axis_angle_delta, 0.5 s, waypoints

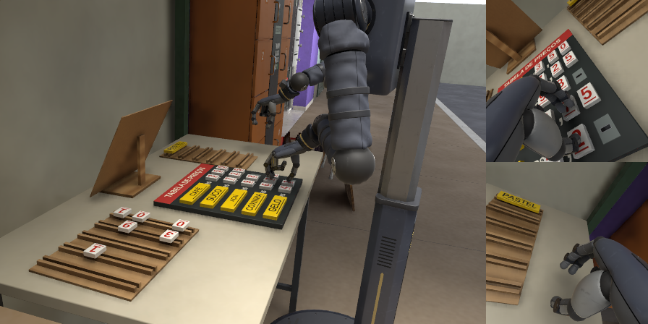R 457 -298 980, 12 21 -97, 99 -9 10, 43, tips 15 18 125, 24 75 126, 6 76 125, -10 40 66, -22 39 59. L 244 12 895, 9 0 -100, -98 -17 -9, 40, tips 13 -20 123, 24 -75 125, 6 -75 125, -10 -41 64, -22 -40 58. Base. Camera -164 1169 1344, 40 -86 -32, -89 -44 6

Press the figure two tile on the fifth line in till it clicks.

right position: 0.3 0.0 -0.1; rotation: 0.03 1.00 -0.01 0.4; gripper: 4.3; thumb: 0.0 0.0 0.0; index: 0.0 -0.1 0.0; middle: 0.0 0.0 0.0; ring: 0.0 0.0 0.0; little: 0.0 0.0 0.0
left position: 0.2 0.4 -0.3; rotation: 0.89 -0.45 0.11 1.2; gripper: 4.3; thumb: 0.4 0.3 0.2; index: 0.0 0.0 0.0; middle: 0.0 0.0 0.0; ring: 0.0 0.0 0.0; little: 0.0 0.0 0.0
base: 0.0 0.0 0.0
